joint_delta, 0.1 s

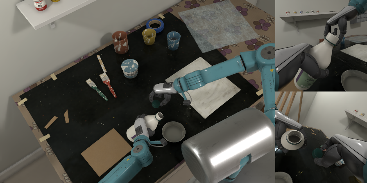R joints 115 50 -122 113 -125 22 -123, 542 -127 176, 10 26 -96, 81 54 23, 15, tips 16 27 124, 15 69 125, 6 45 63. L joints 65 30 -84 115 1 -53 104, 498 -46 125, 21 -60 -77, -94 10 -33, 41, tips 14 -18 123, 21 -78 125, 4 -69 125. Torso joints 259. Camera 9 305 1222, 49 -31 -81, -60 -80 -6

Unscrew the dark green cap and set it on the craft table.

R471509478458457488474485t501518495i502484496m500500501 L447440480448344484513481t505457486i499524494m501524492
